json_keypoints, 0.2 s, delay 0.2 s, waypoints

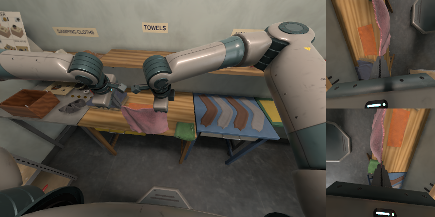R 491 33 1088, 34 -7 -94, 94 -1 34, 3. L 491 271 1088, 34 7 -94, -94 0 -34, 3. Base. Camera 134 10 1486, 67 7 -74, 10 -100 0
{"right": {"points": [450.0, 41.7, 1201.1, 479.9, 33.0, 1084.6, 501.2, 32.8, 1092.3]}, "left": {"points": [450.4, 262.7, 1200.9, 480.7, 270.5, 1084.5, 501.9, 270.5, 1092.2]}, "base": [0.0, 0.0, 0.000]}

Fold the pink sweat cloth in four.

{"right": {"points": [436.6, 44.2, 1199.3, 467.6, 35.5, 1083.3, 486.4, 35.3, 1090.1]}, "left": {"points": [437.7, 266.4, 1198.9, 469.2, 274.2, 1082.9, 488.0, 274.1, 1089.8]}, "base": [-0.4, 0.0, 0.000]}
